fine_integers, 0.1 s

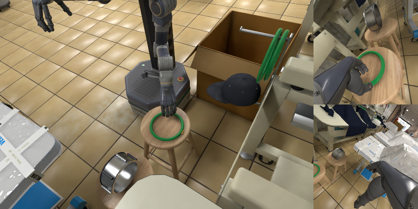R 479 7 976, -1 13 -99, 97 25 2, 96, tips 15 -12 123, 21 106 124, 4 106 125, -13 107 122, -28 104 102. L 380 373 514, 6 -3 -100, -81 -59 -3, 35, tips 15 -22 124, 21 -72 126, 4 -72 125, -13 -72 122, -27 -74 109. Camera 831 771 1309, -45 -45 -77, -57 81 -14
47867,683,97565,-18676,-24080,-1498,9600,1492,-1201,12307,2112,10563,12425,393,10631,12533,-1256,10666,12163,-2814,10435,10223,38049,37323,51417,27942,-14265,1114,3526,1505,-2199,12435,2110,-7220,12552,413,-7231,12544,-1264,-7240,12156,-2747,-7430,10903

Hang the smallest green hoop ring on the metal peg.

47867,685,97564,-18678,-24085,-1510,9600,1492,-1200,12307,2113,10562,12425,393,10631,12533,-1256,10666,12164,-2814,10434,10224,37853,37104,50359,27640,-14402,721,3549,1505,-2184,12437,2107,-7239,12550,416,-7243,12541,-1261,-7178,12152,-2734,-7488,10889
